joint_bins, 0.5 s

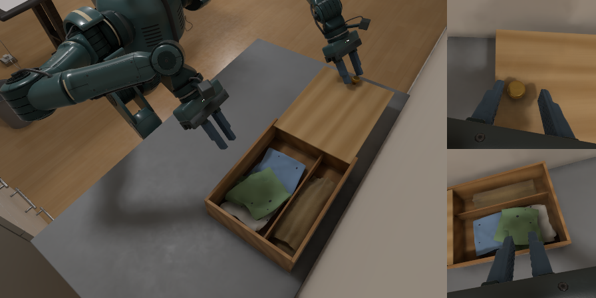R joints 115 54 -98 102 -101 73 50, 570 -259 224, 61 1 -79, 0 -100 -1, 20. L joints 96 43 -98 80 -105 50 31, 678 234 111, 65 -15 -74, -23 -97 0, 48. Torso joints 258. Base. Camera 841 -560 739, -40 43 -80, 79 62 -6

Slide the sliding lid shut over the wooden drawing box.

128 128 128 128 128 128 128 46 122 124 129 120 129 124 123 110 128 128 128 128
